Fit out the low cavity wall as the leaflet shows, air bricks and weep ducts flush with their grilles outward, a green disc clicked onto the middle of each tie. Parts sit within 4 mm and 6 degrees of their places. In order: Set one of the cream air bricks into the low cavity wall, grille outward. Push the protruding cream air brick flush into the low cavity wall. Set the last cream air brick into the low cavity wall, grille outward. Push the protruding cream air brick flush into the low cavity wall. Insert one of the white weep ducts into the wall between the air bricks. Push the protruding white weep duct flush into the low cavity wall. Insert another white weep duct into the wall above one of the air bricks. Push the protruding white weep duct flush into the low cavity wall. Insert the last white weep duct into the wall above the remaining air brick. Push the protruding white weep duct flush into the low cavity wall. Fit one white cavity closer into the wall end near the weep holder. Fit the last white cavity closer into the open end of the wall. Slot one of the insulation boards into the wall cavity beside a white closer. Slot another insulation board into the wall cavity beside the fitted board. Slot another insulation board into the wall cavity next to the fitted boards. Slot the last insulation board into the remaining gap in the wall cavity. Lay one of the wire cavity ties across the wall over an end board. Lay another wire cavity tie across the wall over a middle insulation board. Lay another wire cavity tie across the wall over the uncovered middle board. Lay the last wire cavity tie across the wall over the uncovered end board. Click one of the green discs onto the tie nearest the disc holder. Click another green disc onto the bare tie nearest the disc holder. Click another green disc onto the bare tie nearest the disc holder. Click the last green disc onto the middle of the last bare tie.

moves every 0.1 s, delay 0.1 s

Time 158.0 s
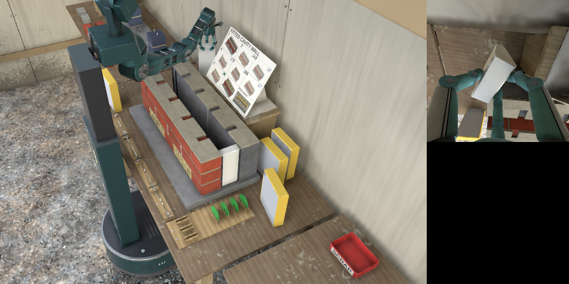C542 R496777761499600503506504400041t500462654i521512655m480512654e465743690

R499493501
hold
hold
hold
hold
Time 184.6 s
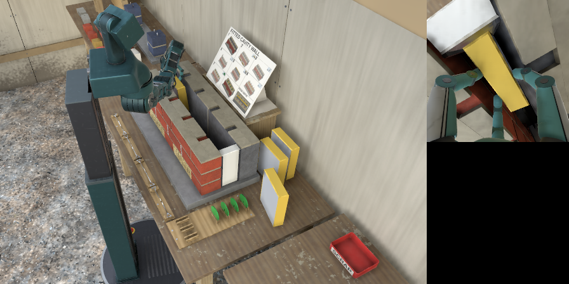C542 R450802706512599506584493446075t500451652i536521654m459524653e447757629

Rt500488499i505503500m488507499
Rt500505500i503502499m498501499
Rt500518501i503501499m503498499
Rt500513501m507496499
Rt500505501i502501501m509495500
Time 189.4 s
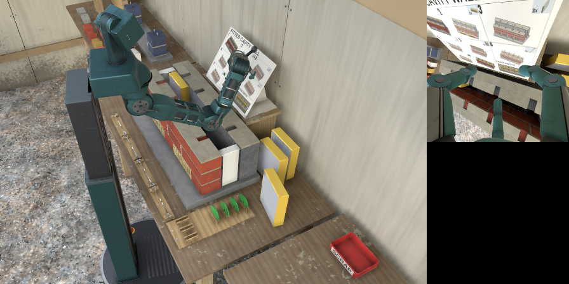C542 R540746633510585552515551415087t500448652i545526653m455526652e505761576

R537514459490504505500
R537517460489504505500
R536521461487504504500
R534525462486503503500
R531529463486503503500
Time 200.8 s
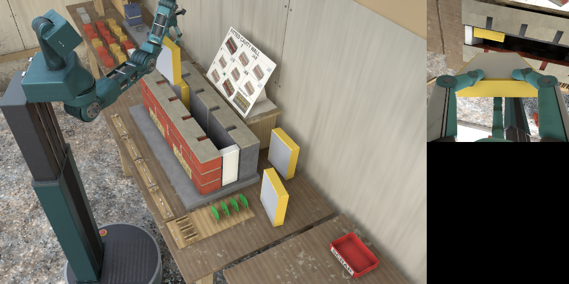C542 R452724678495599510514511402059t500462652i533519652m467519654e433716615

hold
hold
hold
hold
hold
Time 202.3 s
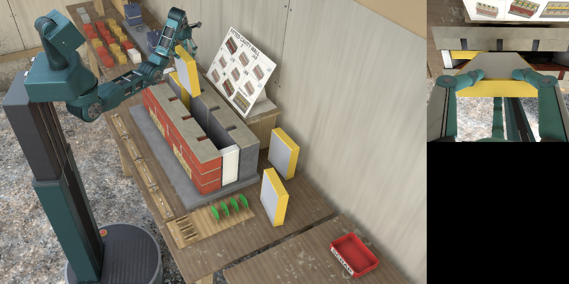C542 R472739671509599506497506400059t500462652i533519652m467519654e438727612

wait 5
R499499500
hold
hold
hold
R500508498499501502500
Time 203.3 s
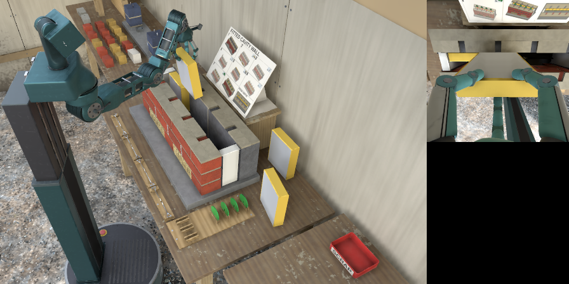C542 R473740670510599506497506400059t500462652i533519652m467519654e438730611

R500518496499501504500
R500525496499500503500
R500527498
R500535500
R500543501
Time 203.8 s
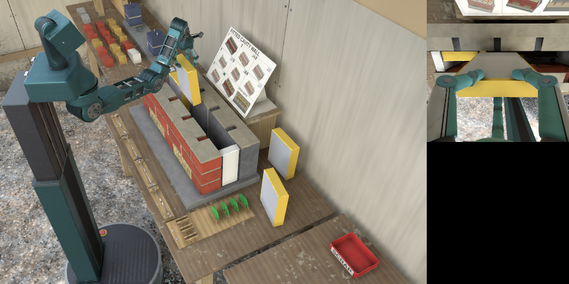C542 R473753669507600505496505400059t500462652i533519652m467519654e437739609

R501549502
R501551502
R501552501
R500552501
R500550501
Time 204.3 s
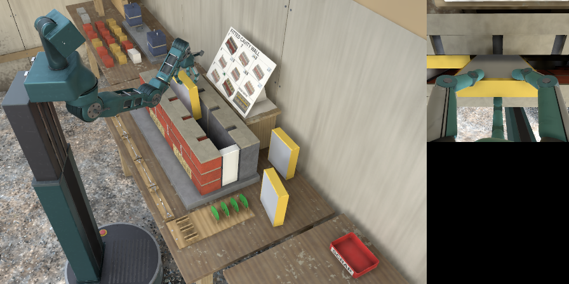C542 R473780670507600504496505400059t500462652i533519652m467519654e434756604

R500547500
R500538500
R500529500
R500522500
R500518500
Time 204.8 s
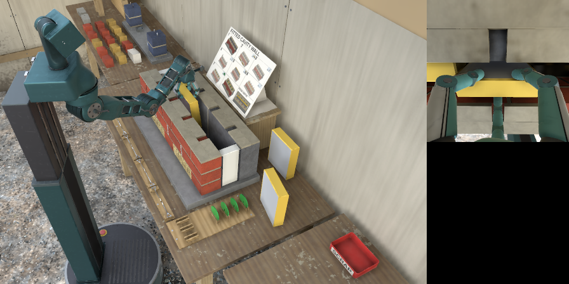C542 R473797671507600504496505400059t500462652i533519652m467519654e431763601

R500510499
R500503499
R499502499t500498501i501501502m508495497
Rt500497501m511494495
Rt500493501i505503502m497501499
Rt500492500i506504500m490506499
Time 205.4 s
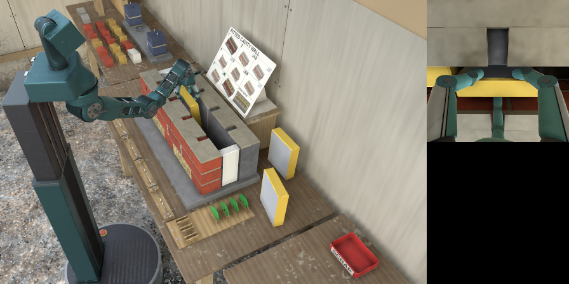C542 R474801671507600505496505400063t500460653i535520653m467519653e431765600

Rt500493499i506504498m483510500
Rt500498498i504502496m479512500
Rt500504499i499499497m478512500
Rt500505500i497498498m478513500
Ri496498500m478513499
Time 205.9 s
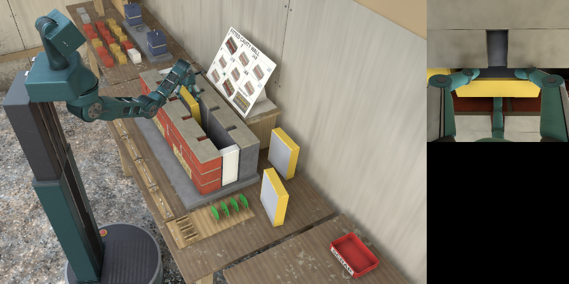C542 R474801671507600505495505400071t500455652i537522650m463521654e431764600

Rt500502500i496498502m478513499
Ri497498504
Rm479512498
Ri501500503m481511497
hold
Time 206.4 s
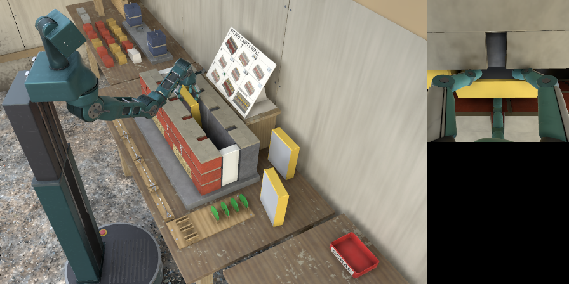C542 R475801671508600505495505400069t500458652i534519654m459524655e431764600

hold
R495494498
R496486498
R498478500i502501497m503498500
R501474501m511494500
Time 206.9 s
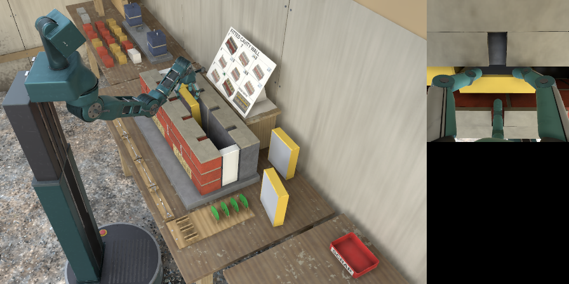C542 R474796671507600504496505400076t500458652i535520654m451529654e432762602

R503480501m514492500
Rt500500501i501501500m504498499
R501500500m497502499
Rm495503499
R501498499t500497500i503502500m500500499
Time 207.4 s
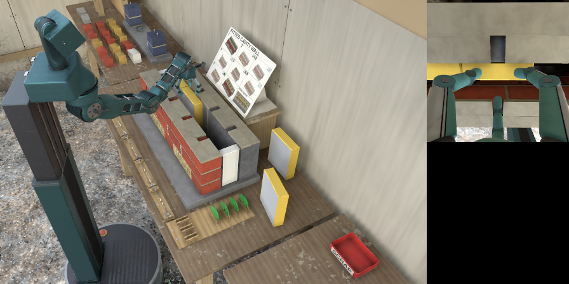C542 R475791671507600504496505400071t500458653i537521652m460523653e433759603

R506489490t500491500i508504500m497502499
R514480479500501499500t500490500i508505500m496502500
R519473467500503498500
R521473459499505498500
R521477453499507498500
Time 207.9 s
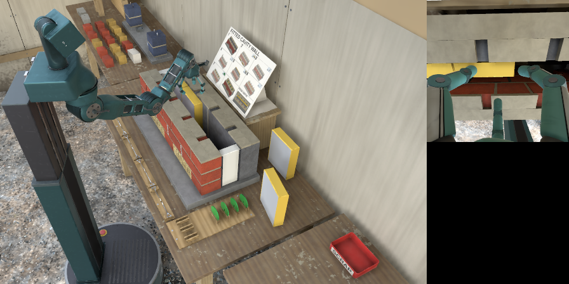C542 R482781659510599504492505400087t500448653i545526652m455526653e437760598

R521484450499509498500
R520492447499510500500
R520498446498511501500
R520501446498510503500
R519502446498509504500
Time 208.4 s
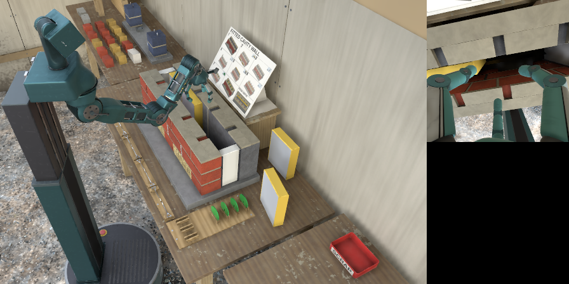C542 R493777632510599501475503403087t500448653i545526652m455526653e444765586

R519502445498508505500
R519502446498507505500
R519501453499506503500
R517501463499505502500
R510501479
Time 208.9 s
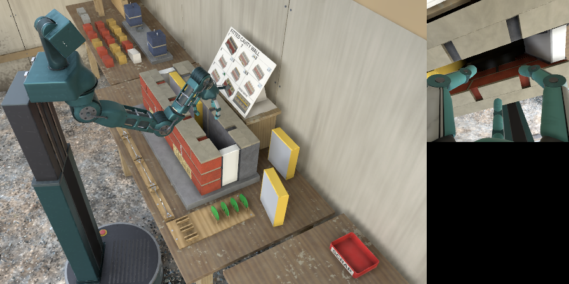C542 R503778606503600498463500407087t500448653i545526652m455526653e451767572

hold
R500500500
hold
B501500500
B508500496
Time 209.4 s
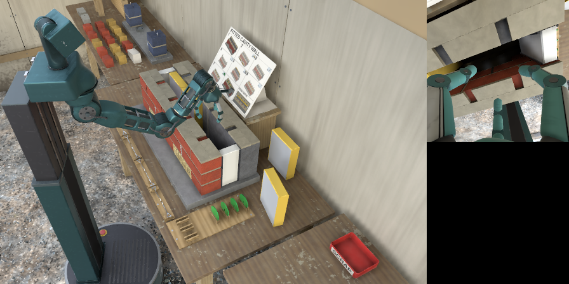C542 R503778605503600498463499407087t500448653i545526652m455526653e452766571

B521500490
B536499483
B548499477
B557499473
B562498472
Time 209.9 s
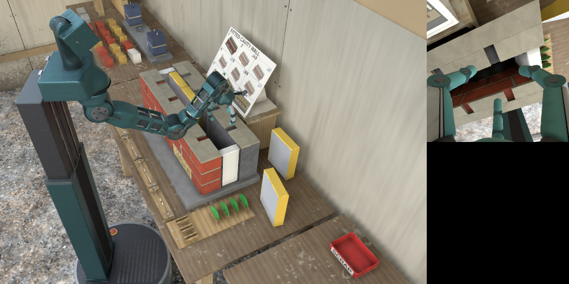C542 R522778599503600497458499409087t500448653i545526652m455526653e466766568

B563498470
B558498474
B550499478
B538499483
B524500489
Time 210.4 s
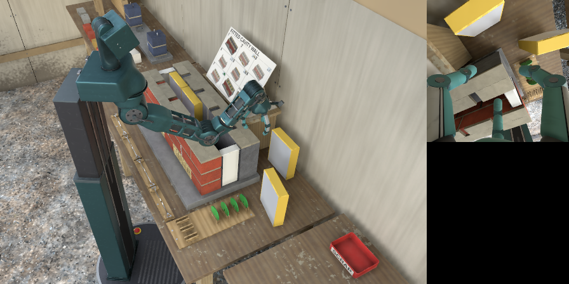C542 R560779584502600497449499414087t500448653i545526652m455526653e503766558

B510500496
hold
hold
hold
hold
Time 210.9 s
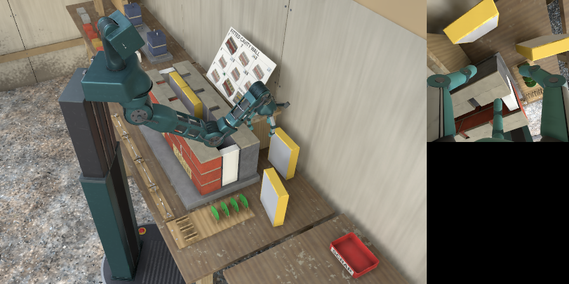C542 R561778583503600497449499414087t500448653i545526652m455526653e505766558

hold
hold
hold
R499500498
R502505487500499500500
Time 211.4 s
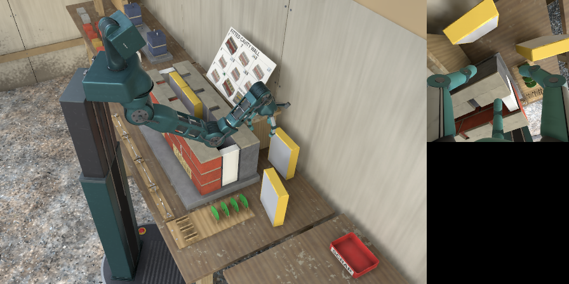C542 R561778582503600497449499414087t500448653i545526652m455526653e505766558

R507512474500497500500
R511518462500495501500
R512521455501493501500
R512522451501491501500
R512521451501490501500
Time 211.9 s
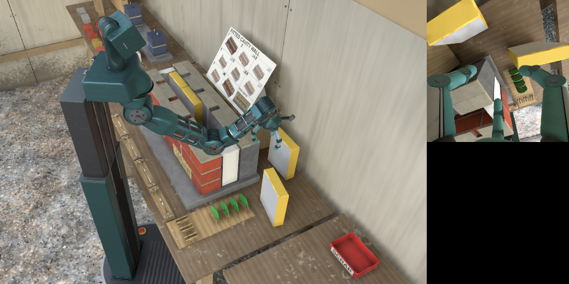C542 R567787563502600498458499409087t500448653i545526652m455526653e505769545

R512520452501489501500
R512521452501489501500
R512522452501491501500
R512521455500493500500
R509520466500495500500
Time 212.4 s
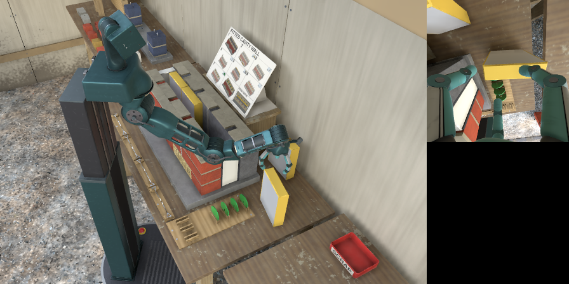C542 R572797541500600500473500404087t500448653i545526652m455526653e507766533

R505520478500497500500
R502513490
R501505497
hold
hold
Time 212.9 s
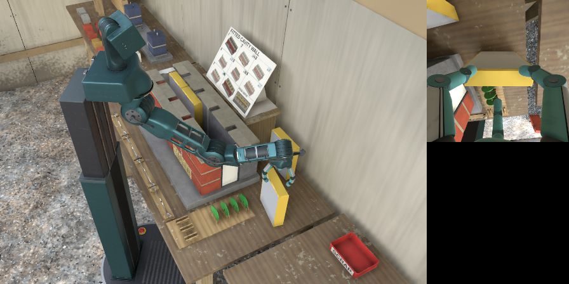C542 R574804533500600500477500403087t500448653i545526652m455526653e508764527

R502508501
R504517501499500500500
R503520501
R502515501
R500509501
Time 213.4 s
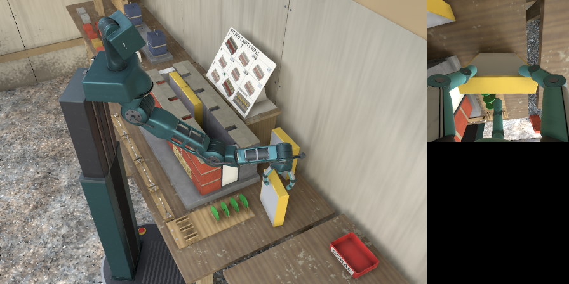C542 R576811533500600499476499403087t500448653i545526652m455526653e508764528

hold
hold
hold
Rt500514500i489493500m516491500
hold
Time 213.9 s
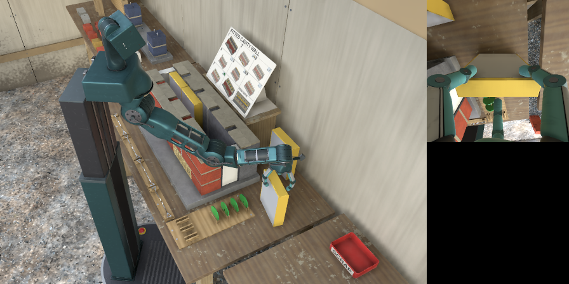C542 R576811533500600499476499403087t500448653i545526652m456526653e507764528

hold
Rm507496499
Rt500505499i495497500m511494497
Rt500506499i493496500m515491496
Rt500508498i491495499m519489494
Rt500508498i489494498m520488493
Rt500509498i488493497
Rt500509498i488493497
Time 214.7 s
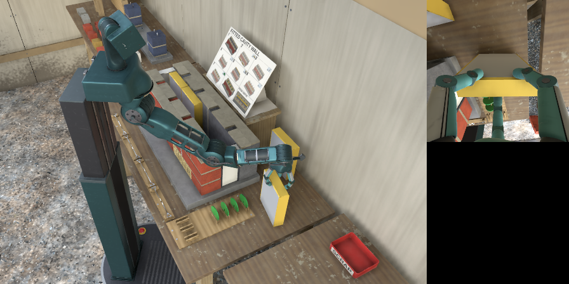C542 R576811533500600499476499403061t500461652i534520653m467519653e507764528

hold
hold
R500486500
R501472499
R503460498500501499500
R503456496500503499500
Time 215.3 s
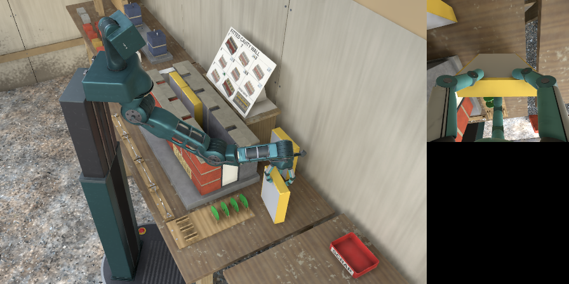C542 R576804533500600499476499403060t500461652i534519653m467519653e508763528

R505451494500506499500
R507450493500508499500
R508449492500510498500
R508449492500511497500
R507449492500512497500
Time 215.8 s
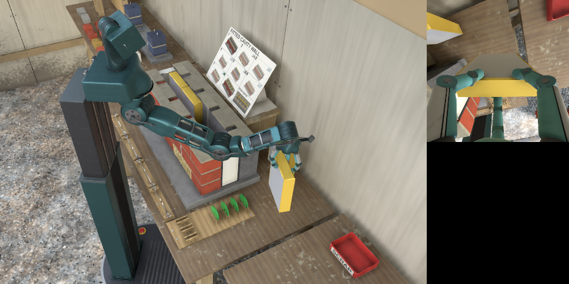C542 R579778530503600499464500407060t500461652i534519653m467519653e513753525

R507449492500514497500
R508448492500514497500
R508448493500514497500
R508449493500513497500
R508449492500512497500
